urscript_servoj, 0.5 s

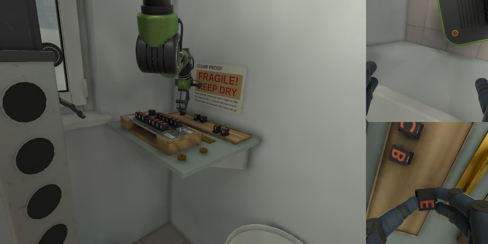R joints -16 8 86 -8 -57 -167, 560 -98 66, -4 0 -100, -100 -8 4, 19, tips 0 -19 145, 12 18 147, -12 17 147. L joints -22 -49 126 0 -97 2, 154 193 52, 32 -11 -94, -88 32 -34, 126, tips 0 75 145, 12 -74 147, -12 -74 147. Torso joints 791. Base. Camera -312 -472 309, 87 37 -31, 41 -91 4
servoj([-0.2737, 0.1401, 1.4957, -0.1402, -0.9916, -2.9111]) # right
rq_move(216) # right
set_thumb([0.000, -0.019, 0.145]) # right
set_index([0.012, 0.018, 0.147]) # right
set_middle([-0.012, 0.017, 0.147]) # right
servoj([-0.3873, -0.8522, 2.2013, 0.0077, -1.6968, 0.0367]) # left
rq_move(0) # left
set_thumb([0.000, 0.075, 0.145]) # left
set_index([0.012, -0.074, 0.147]) # left
set_middle([-0.012, -0.074, 0.147]) # left
set_torso([0.791])
set_base([0.000, 0.000, 0.0000])

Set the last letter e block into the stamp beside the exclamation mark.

servoj([-0.4249, 0.0174, 1.8184, -0.3520, -1.2848, -2.5595]) # right
rq_move(247) # right
set_thumb([0.000, -0.013, 0.144]) # right
set_index([0.012, 0.014, 0.146]) # right
set_middle([-0.012, 0.013, 0.146]) # right
set_base([0.000, 0.000, 0.0001])
